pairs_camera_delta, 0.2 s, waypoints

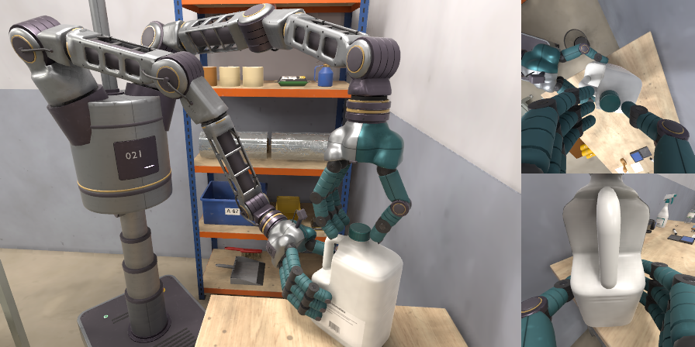R 193 293 831, 61 55 -57, -77 23 -60, 120, tips 0 -76 232, 37 72 235, 0 72 234, -37 72 234. L 213 115 722, 1 95 30, 83 16 -53, 58, tips 0 44 232, 37 -42 235, 0 -42 235, -37 -42 235. Camera 662, 0 -93 -36

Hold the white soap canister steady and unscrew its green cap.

R: position x=+1 y=+0 z=+1 rotation rx=+0.0 ry=-0.1 rz=-0.1 grip=-14 thumb thumb_x=+0 thumb_y=+25 thumb_z=-2 index index_x=+0 index_y=-16 index_z=-1 middle middle_x=+0 middle_y=-17 middle_z=-1 ring ring_x=+0 ring_y=-17 ring_z=-1 | L: position x=+3 y=+3 z=-1 rotation rx=-0.1 ry=-0.4 rz=-0.2 grip=-33 thumb thumb_x=+0 thumb_y=-16 thumb_z=+0 index index_x=+0 index_y=+18 index_z=+0 middle middle_x=+0 middle_y=+18 middle_z=+0 ring ring_x=+0 ring_y=+18 ring_z=+0
